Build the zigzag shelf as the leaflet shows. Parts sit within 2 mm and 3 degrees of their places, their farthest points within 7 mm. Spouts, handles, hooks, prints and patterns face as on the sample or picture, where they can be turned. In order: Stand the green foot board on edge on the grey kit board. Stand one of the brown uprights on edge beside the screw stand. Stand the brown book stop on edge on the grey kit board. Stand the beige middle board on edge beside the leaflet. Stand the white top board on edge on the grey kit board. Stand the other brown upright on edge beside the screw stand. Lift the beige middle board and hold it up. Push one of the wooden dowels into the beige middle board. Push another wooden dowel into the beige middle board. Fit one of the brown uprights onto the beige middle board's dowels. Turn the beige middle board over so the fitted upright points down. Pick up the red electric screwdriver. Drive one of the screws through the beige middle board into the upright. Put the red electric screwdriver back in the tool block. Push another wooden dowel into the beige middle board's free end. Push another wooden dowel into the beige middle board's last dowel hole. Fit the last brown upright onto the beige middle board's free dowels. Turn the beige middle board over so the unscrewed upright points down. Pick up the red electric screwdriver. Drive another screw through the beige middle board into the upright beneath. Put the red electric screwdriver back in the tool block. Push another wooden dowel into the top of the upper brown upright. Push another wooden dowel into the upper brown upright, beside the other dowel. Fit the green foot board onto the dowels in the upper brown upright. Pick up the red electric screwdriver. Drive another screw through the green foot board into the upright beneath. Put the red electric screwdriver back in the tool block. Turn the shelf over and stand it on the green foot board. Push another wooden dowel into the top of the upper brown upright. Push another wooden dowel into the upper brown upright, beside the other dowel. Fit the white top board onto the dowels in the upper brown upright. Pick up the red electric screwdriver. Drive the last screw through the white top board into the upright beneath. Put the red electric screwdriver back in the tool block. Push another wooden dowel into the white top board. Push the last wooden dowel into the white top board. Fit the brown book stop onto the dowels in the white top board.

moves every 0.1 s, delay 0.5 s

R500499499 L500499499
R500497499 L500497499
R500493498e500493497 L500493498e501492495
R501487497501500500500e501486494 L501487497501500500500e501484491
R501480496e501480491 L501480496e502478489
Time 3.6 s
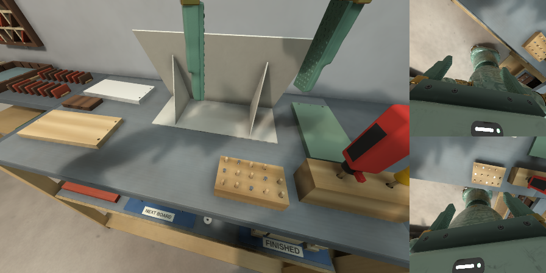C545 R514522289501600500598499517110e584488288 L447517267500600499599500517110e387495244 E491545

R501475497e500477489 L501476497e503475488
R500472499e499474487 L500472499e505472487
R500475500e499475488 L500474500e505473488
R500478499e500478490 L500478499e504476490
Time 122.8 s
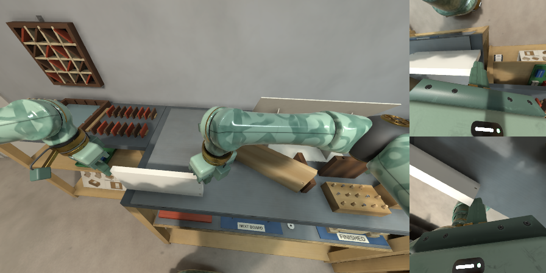C546 R501603303483599501580513559000e583552299 L427603308517599500410515540000e367536258 E505546

R522470505508490496500e516479496 L489480506499487501500
R528466508512486494500 L488480509498481501500
R533463511516482492500 L487482512498476501500
R536461512517480491500 L487483513498473502510
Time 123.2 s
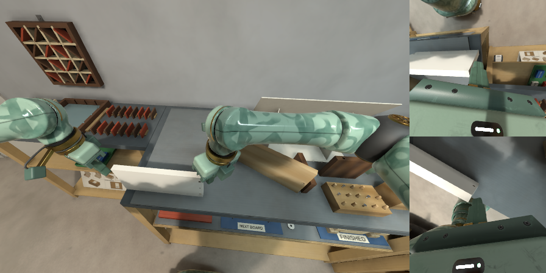C546 R505599303483599502579512560000e587549298 L424600308517598499409516539000e367537255 E505546

R537461513517479489500 L487484513498471502500
R537461513517479487500 L487483514499471501515
R537460513517480485500e521480484 L487484513499471501500e501491502
R536460513516481484500 L487484513499471501520
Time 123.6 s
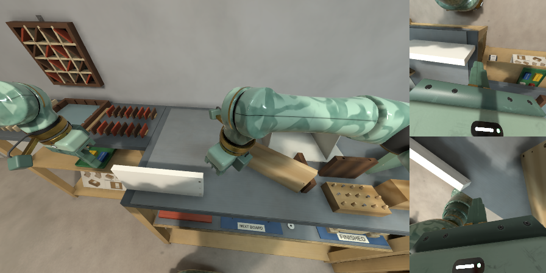C546 R514588305487598513569499572000e595539295 L420593311516599501403516519000e366536253 E505546

R534463512515482484500 L487483514500470500500
R530467510513484485500 L487484514500470500500
R522476507509489489500 L487483514500471500500
R514484505506493493500 L487483514500471499500
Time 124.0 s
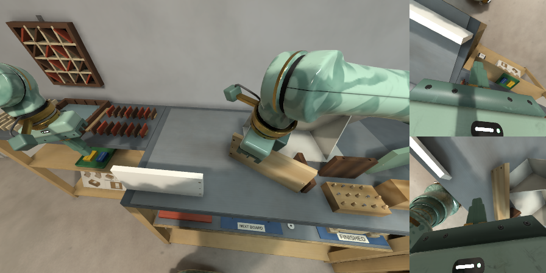C546 R530571311495593536542470585000e606529288 L414586317513599505404514477000e367533254 E505546

R507492503503497496500 L487484513500471499500
L487484513501471499500
L487484514501471498500
L487484514501471498500
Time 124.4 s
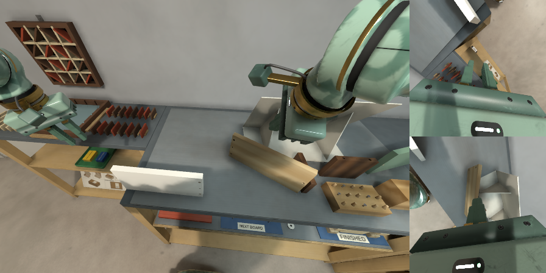C546 R543556316502584554512446583000e613525281 L408579323509599510423513438020e367530255 E505546

L488484512502473498500
L489486510502477498500
L492490508501483499500
L495494505500489500500
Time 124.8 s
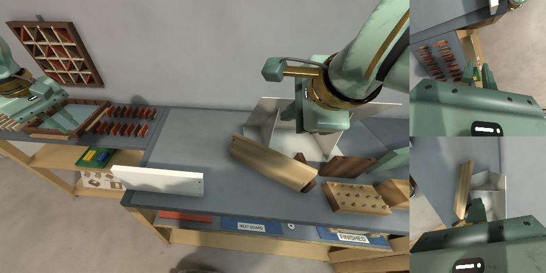C546 R546553317504582557506443582000e614524280 L403572329505599514455514412020e368528257 E505546

L498497502500494500500
hold
hold
B500500499
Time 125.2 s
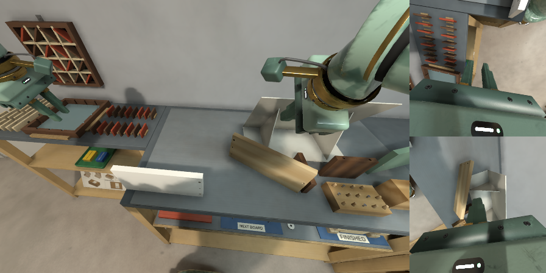C546 R546553317504582557506443582000e614524281 L398566334502599517491517402020e369525259 E505546

L500499500 B501497492
B503491480
B506483465
B507477452
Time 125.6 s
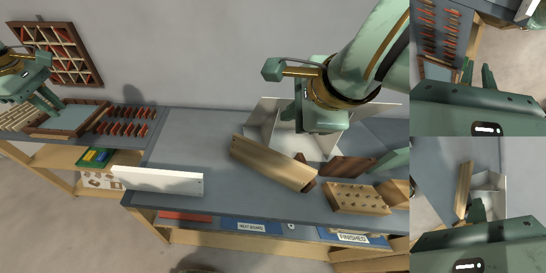C546 R546553317504582557506443582000e614524281 L397565335501599517499517401020e370524259 E505546

B508472441
B509468433
B510466427
B510465425
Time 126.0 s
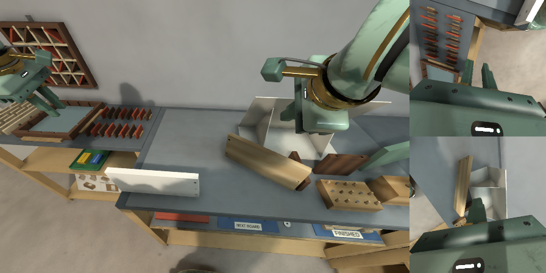C546 R546553317505582557506443582000e615524281 L397565335501598517499517402020e371524260 E505546

B510466427
B510468432
B509472439
B507476449
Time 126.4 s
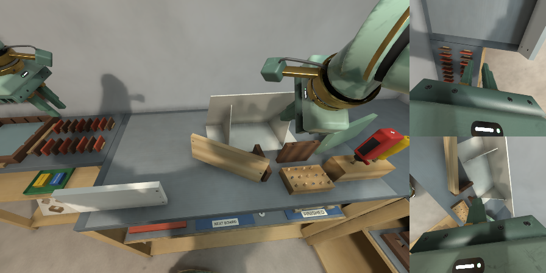C546 R546553317504582557506443582000e614524280 L397565335501599517498517401020e370524259 E505546

B505482462
B503489476
hold
hold
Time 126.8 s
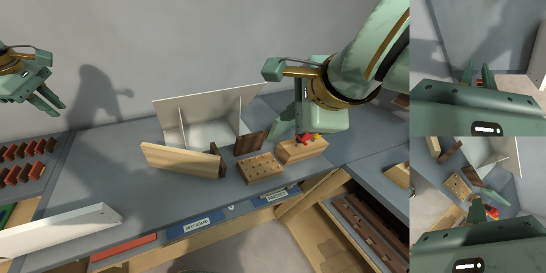C546 R546553317504582557506443582000e614524280 L397565335501599517498517401020e369524259 E505546

hold
hold
hold
hold
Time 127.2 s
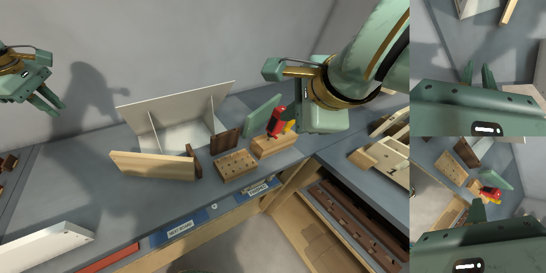C546 R546553317504582557506443582000e614524280 L397565335501599517498517401020e370524259 E505546

hold
hold
R500499499 L500501500
Re500500500 L500504500e499510502
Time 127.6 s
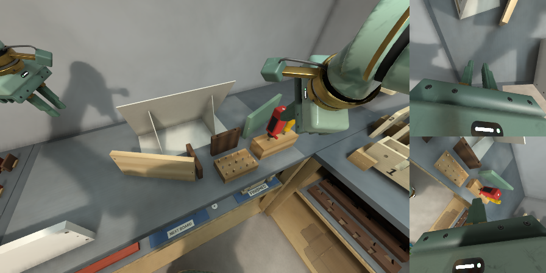C546 R546553317504582557506443582000e614524280 L397565335501599517498517402020e370524259 E505546

Re500501501 L500507500e499517504
R500499500e500502501 L500511500e499520504
Re500502502 L500512500e498521503
Re499502502 L500514499e498522503
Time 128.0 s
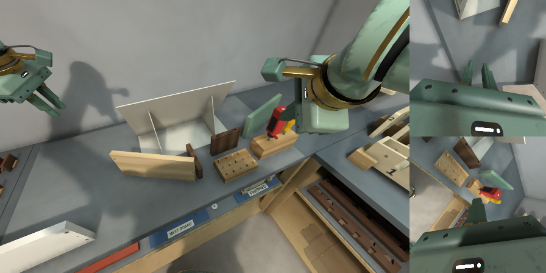C546 R546553317504582557506443582000e614524280 L397565335501599517498517402020e370524259 E505546

R500498498e499503502 L500516499e498524504
Re499503502 L500518500e499526504
Re499503501 L500520500499500500500e499526504
Re499504501 L500521500e498528504
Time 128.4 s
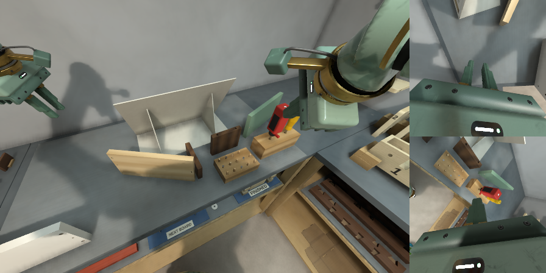C546 R545548315504582557506443582000e614520279 L397565333501599517498517402020e369527258 E505546

Re498505501 L500521499e498529504
Re498506501 L500521499e498530504
Re498506501 L500521500e498529504
Re498506501 L500521500e498528503
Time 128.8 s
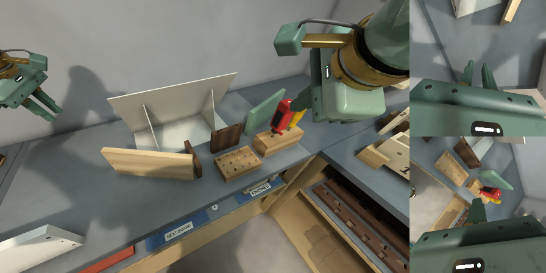C546 R545541312504582557506443582000e613514276 L396565330501599517498517401020e368531257 E505546

Re498506501 L500520499e498526503
R500500499e498506501 L500519499e498525502
Re498506500 L500518499e499523502
Re498506500 L500516499e499521502
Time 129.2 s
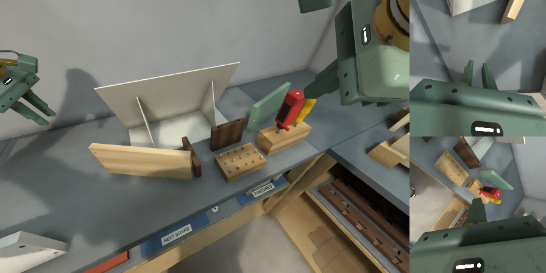C546 R545531307504582557506443582000e612506272 L396564325501599516498516401020e367533253 E505546

R500500500e498506500 L500514499e499519502
Re498504500 L500512499e500516501
R500501499e499504500 L500509499501500500500e499512501
Re500504501 L500506499e499509500
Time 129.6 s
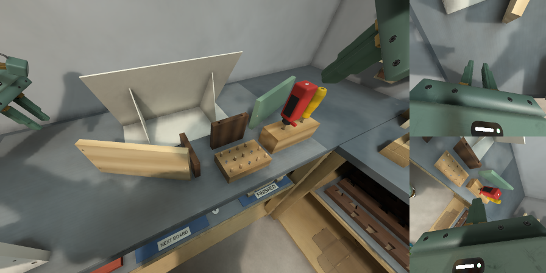C546 R545521302504582557506443582000e611499267 L396564320501599516498517401020e366534249 E505546

L500503499e501505501
Le500502500
hold
hold
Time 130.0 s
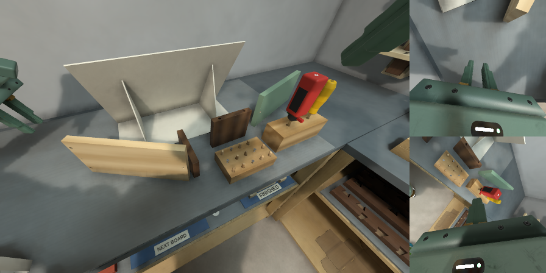C546 R544516298504582557506443582000e610495263 L395563317501598517498517402020e365535246 E505546

hold
L499500503500499499500
L497501507500497497500
L495502513500495493500
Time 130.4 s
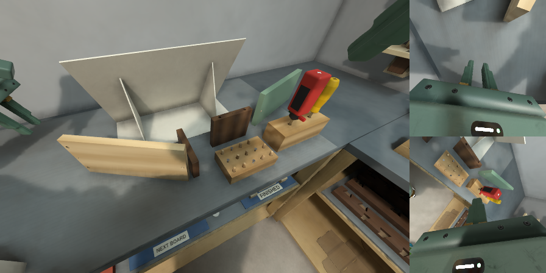C546 R544515298505582557506443582000e610495263 L396563316501598517498517402020e365536246 E505546

L493503518500493490500
L492504522500492488500
L491504525500490487500
L490503526500490486500
L490503526500490486500
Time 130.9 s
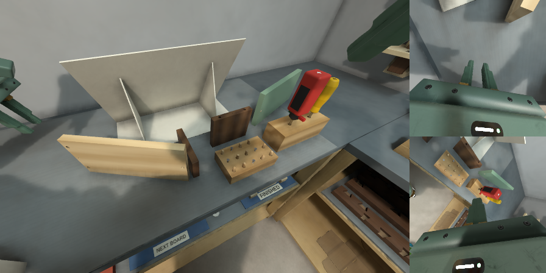C546 R544515298505582557506443582000e610496263 L395563318504598517502517402020e365536247 E505546

L490503527500490486500
L491503527500490487500
L491503527500490487500
L490502526500490487500
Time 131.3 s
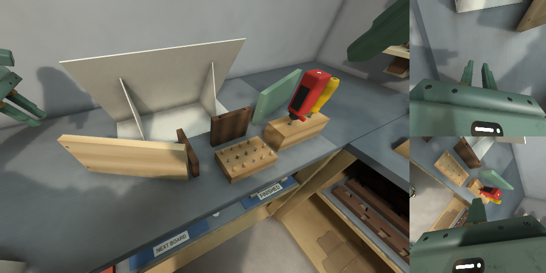C546 R544515298505582557506443582000e610496263 L391565328519596518517515403020e367537252 E505546

L490502524500491487500
L492502522500492489500
L494502516501494492500
L496501510501496495500
